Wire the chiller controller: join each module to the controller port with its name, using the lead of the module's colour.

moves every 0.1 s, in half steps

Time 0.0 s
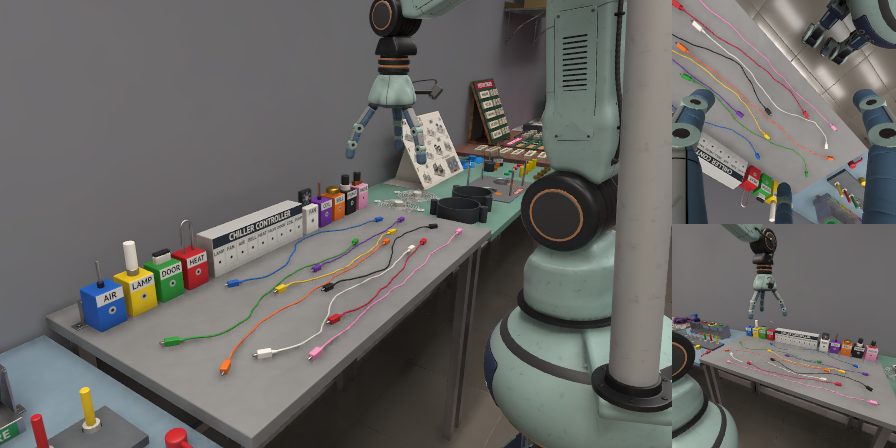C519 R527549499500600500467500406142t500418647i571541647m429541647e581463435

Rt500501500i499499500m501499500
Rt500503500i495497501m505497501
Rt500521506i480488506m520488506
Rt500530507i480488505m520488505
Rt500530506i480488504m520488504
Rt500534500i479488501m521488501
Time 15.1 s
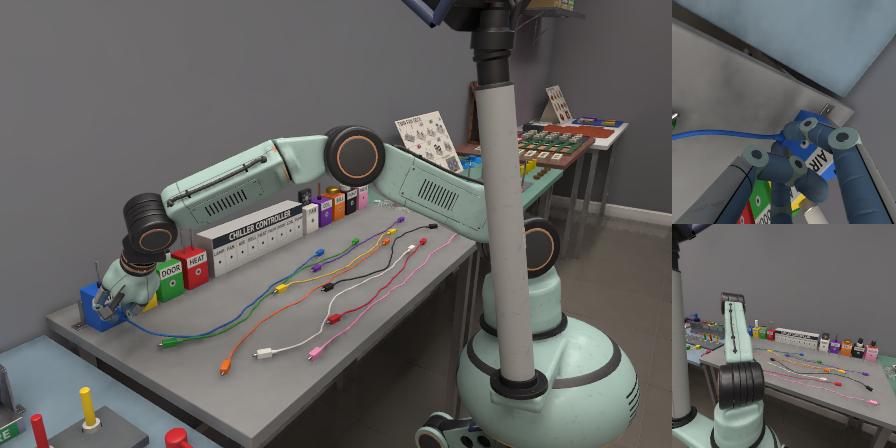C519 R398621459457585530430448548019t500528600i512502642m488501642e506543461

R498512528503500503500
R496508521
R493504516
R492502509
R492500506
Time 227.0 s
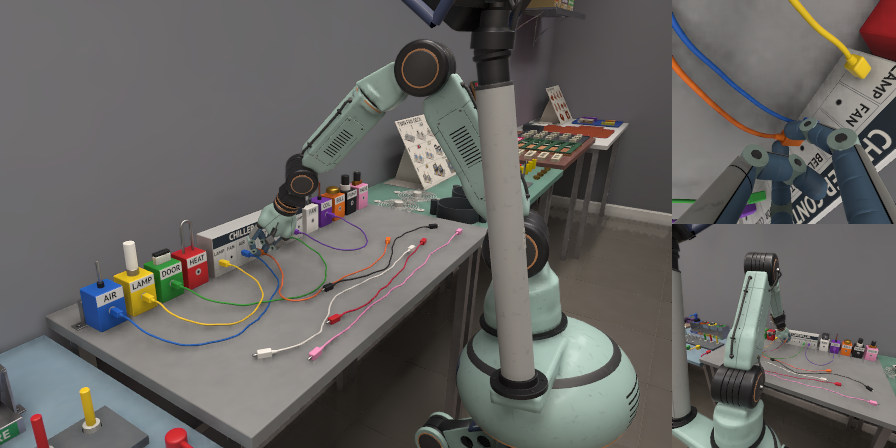C519 R454621537458586529429449549018t500528602i512502644m489502643e542509496

R506504522
R505506527501498501500
R501504525503498503500
R496502518
R493500510
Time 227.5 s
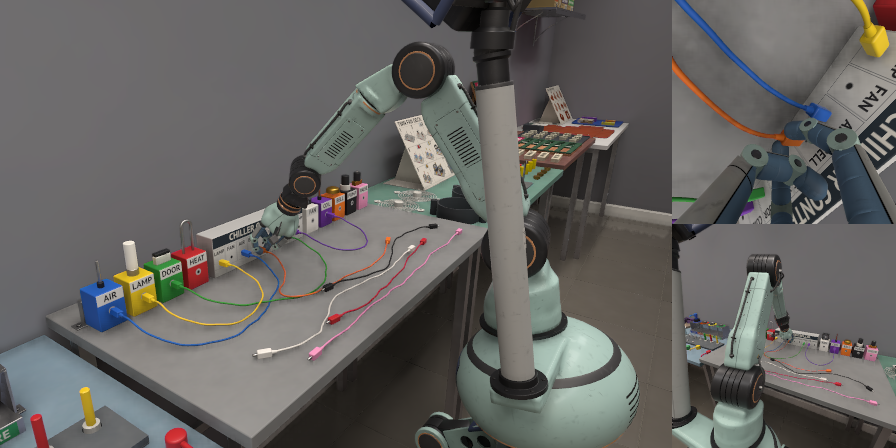C519 R454622543456585529429447546018t500528602i512502644m489502643e541510498

R492500506
R492500506
R492500506
R492500506
R490500507
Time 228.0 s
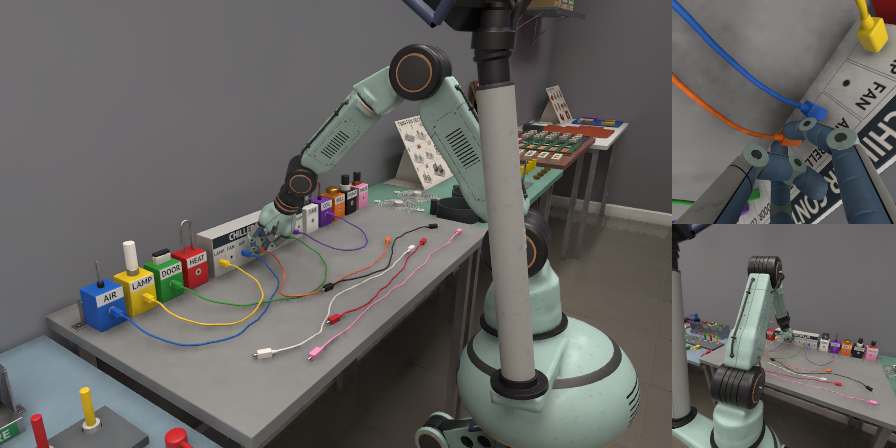C519 R453622544456585529429447546018t500528602i512501643m489501643e540511499

R490500507
hold
R496500502
R497500500
R499500501
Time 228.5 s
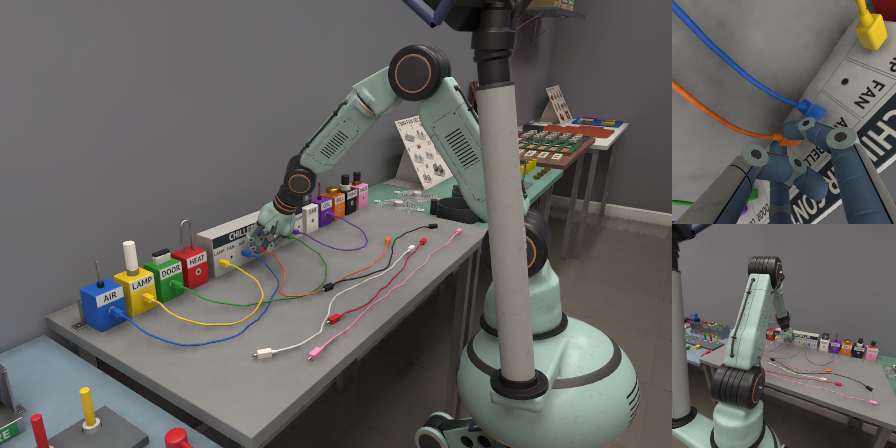C519 R452622544456585529429447547018t500528602i512500642m489500642e540511499

R499500501
hold
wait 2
R500500500
R501500499
R501500499
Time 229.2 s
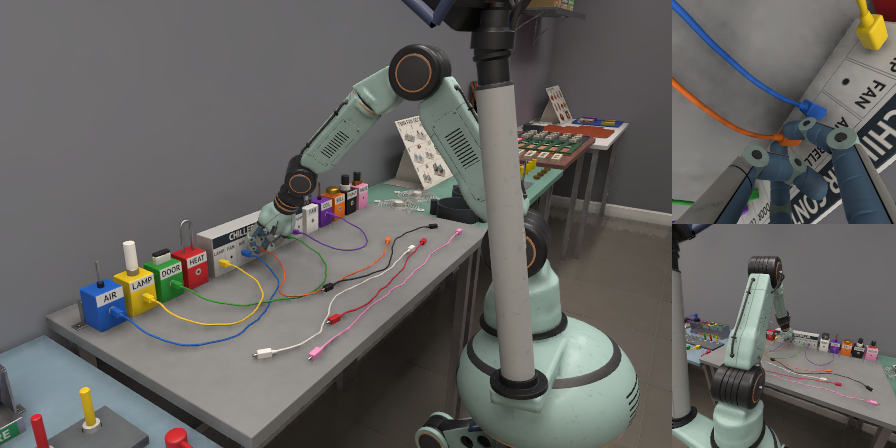C519 R453622544456585529429447546018t500528602i512501643m489501643e540511499

hold
hold
Ri508505499m492505499
hold
Ri508504499m492505499
Rt500500501i509505499m491505499
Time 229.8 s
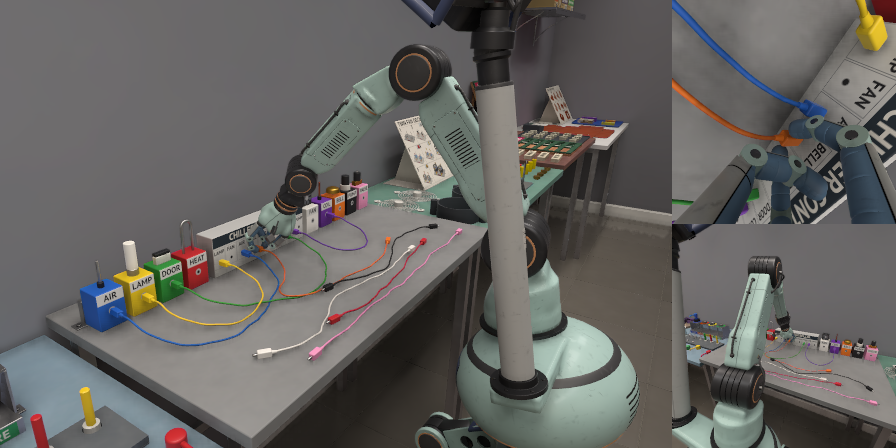C519 R453622544456585529429447546026t500528602i517504641m484504642e540511499

Ri503504503m497504503
Ri498503504m501503504
Rt500500499i494501503m506501503
Rt500500498i496501503m504501503
Ri497500502
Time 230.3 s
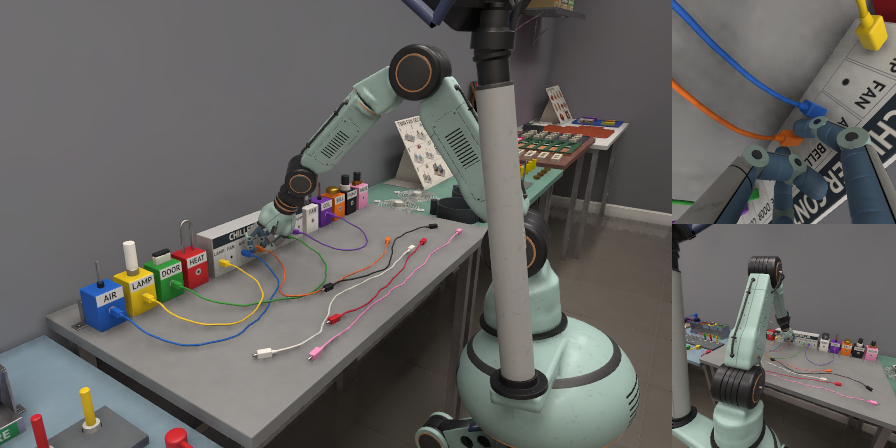C519 R453622544456585529429447546029t500528602i517509645m482509645e540511499

Rm501500501
hold
Rt500500501m501500500
R501500499
R508500494498502496500t500500502
R515500490496502493500t500500501
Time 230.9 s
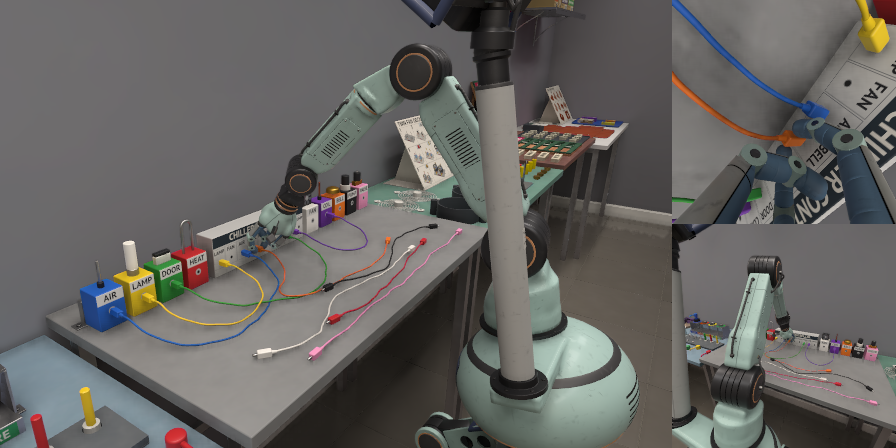C519 R454622543458586529429449548028t500528602i516509647m483510647e540511499

R518502487494502492500
R517502488494502492500
R510500493
hold
R501500499
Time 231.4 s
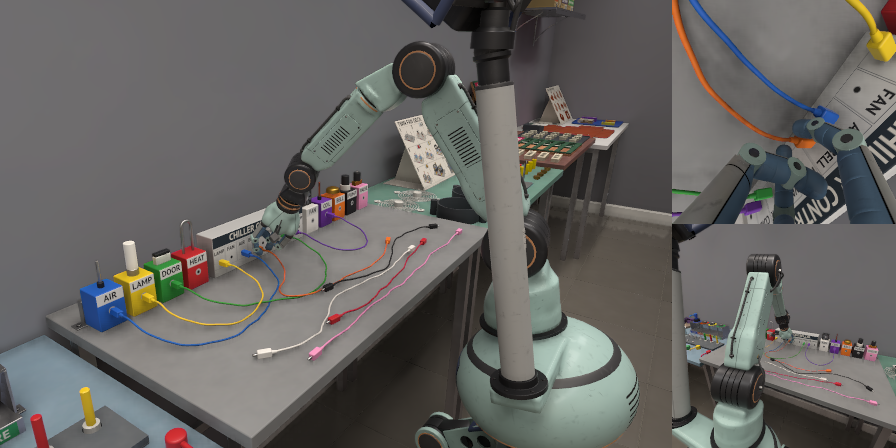C519 R457623541462588527427453550028t500528602i516509647m483510647e541510498

hold
R500500500i492496500m508495500
hold
hold
hold
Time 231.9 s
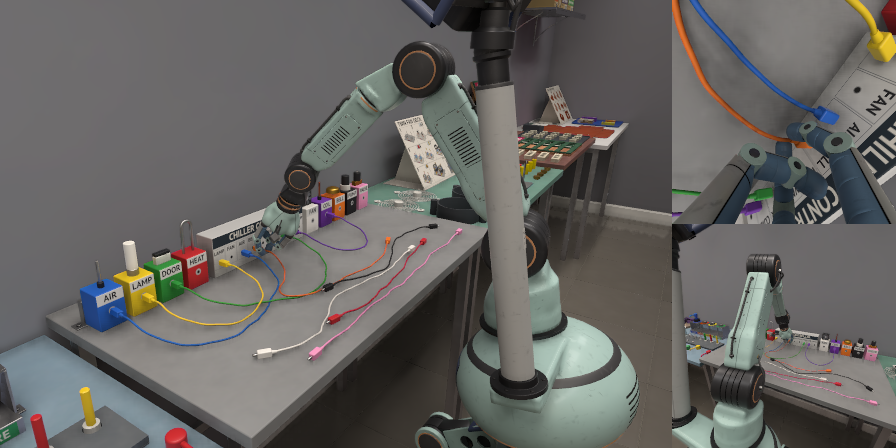C519 R457623541462588527427453550018t500528602i510506647m490505647e541510498

hold
Ri498499499m502499500
Ri497498498m503499499
Ri496498498m504499499
Ri495498497m505499498
Ri494498497
hold
Ri493499497m505500497
hold
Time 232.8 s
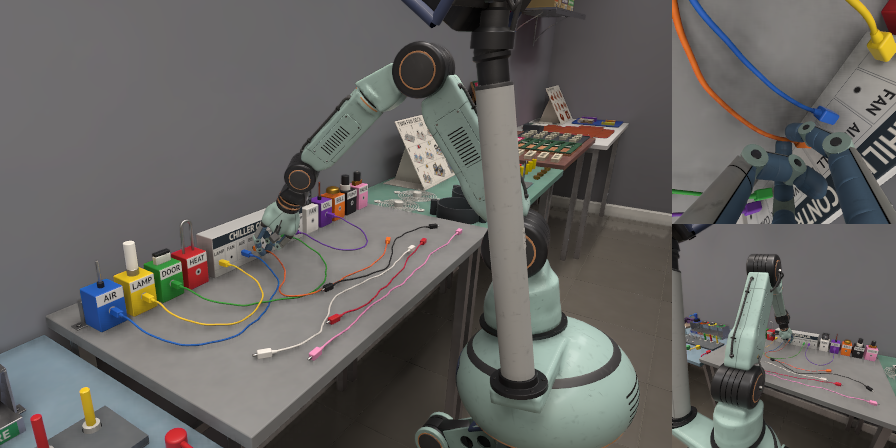C519 R457623541462588527427453550016t500528603i509505647m492505647e541510498

R500500500t500500499i492499497m505501497
R496500504
R492500506
R487498507
R486498509
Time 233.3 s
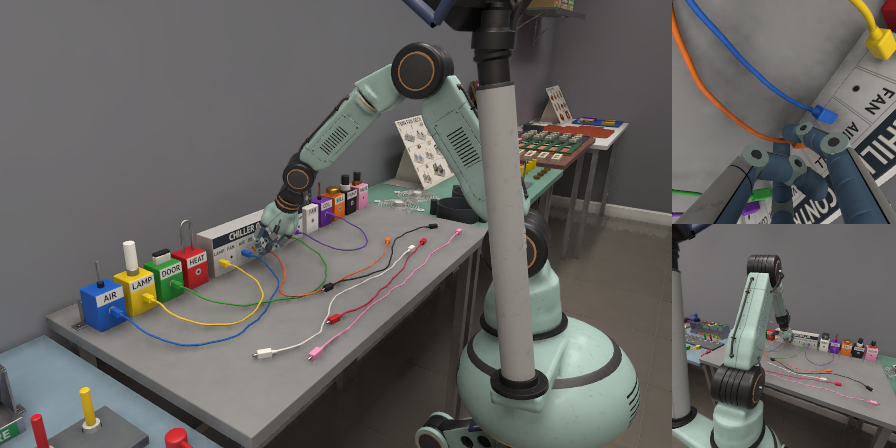C519 R456622542462589527427453550015t500528601i507502646m490502646e541511499

Ri502505502m502504502
Rt500500501i503509503m503507503
Ri504513503m506509502
Ri503516503m506511502
Ri500515502m506511500
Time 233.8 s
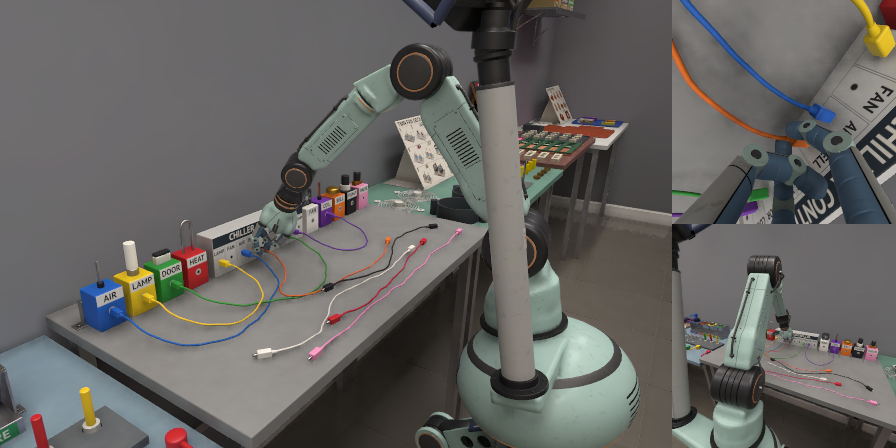C519 R455622542462589526427454550017t500528602i511504647m492504648e540511499

Rt500500499i483497491m513497492
Rt500500498m514494491
Rm513494492
Ri487500494m511499495
Ri488502495m511501495
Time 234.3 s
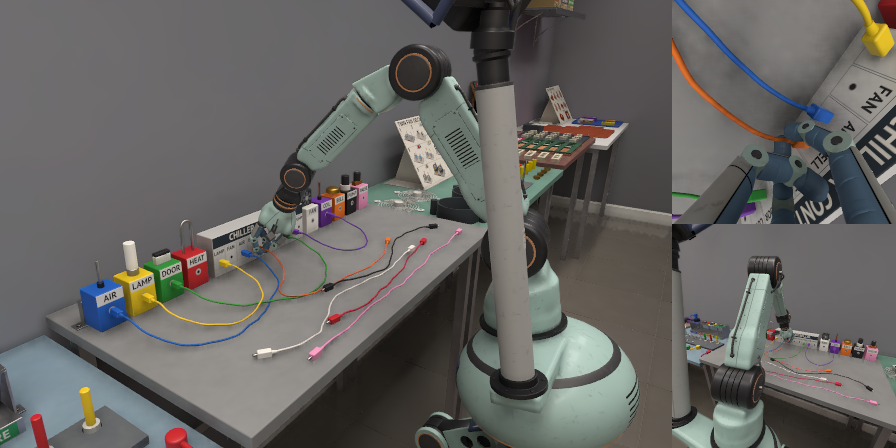C519 R455623543462589526427453550014t500528600i510503646m494502646e540511499

Rt500500501m511502496
hold
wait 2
R499502504
R499504504
R499504504
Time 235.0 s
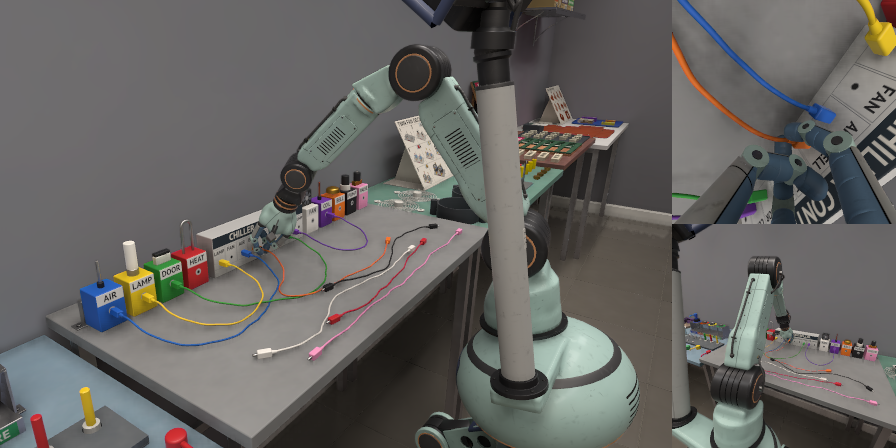C519 R455623543462588526427453550014t500528601i509503645m494502646e540511499

hold
R501500499
R506500497
R506500497
hold
